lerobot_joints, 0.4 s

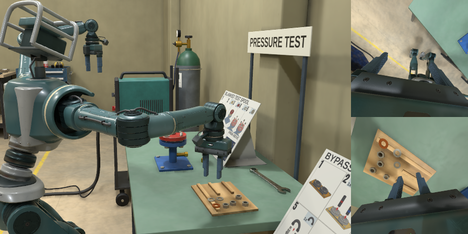R joints 98 89 -96 91 -89 91 -19, 378 -544 81, 1 1 -100, -36 93 0, 35. L joints -16 140 41 89 138 -102 31, 390 284 378, 0 0 -100, 0 -100 0, 110. Torso joints 304. Base. Camera -413 -1280 499, 64 74 -21, 76 -65 0
{"right_j1.pos": 98.0, "right_j2.pos": 89.0, "right_j3.pos": -96.3, "right_j4.pos": 91.4, "right_j5.pos": -89.4, "right_j6.pos": 91.1, "right_j7.pos": -18.7, "right_grip.pos": 32, "left_j1.pos": -16.4, "left_j2.pos": 139.5, "left_j3.pos": 41.4, "left_j4.pos": 89.4, "left_j5.pos": 138.1, "left_j6.pos": -101.9, "left_j7.pos": 30.6, "left_grip.pos": 100, "t1.pos": 303.7, "forward.pos": 0.0, "left.pos": 0.0, "turn_left.pos": 0.0}

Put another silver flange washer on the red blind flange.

{"right_j1.pos": 94.4, "right_j2.pos": 89.9, "right_j3.pos": -97.6, "right_j4.pos": 84.1, "right_j5.pos": -89.7, "right_j6.pos": 86.2, "right_j7.pos": -17.1, "right_grip.pos": 32, "left_j1.pos": -16.4, "left_j2.pos": 139.6, "left_j3.pos": 41.4, "left_j4.pos": 89.4, "left_j5.pos": 138.1, "left_j6.pos": -101.9, "left_j7.pos": 30.6, "left_grip.pos": 100, "t1.pos": 303.7, "forward.pos": -0.1, "left.pos": -0.1, "turn_left.pos": 0.0}
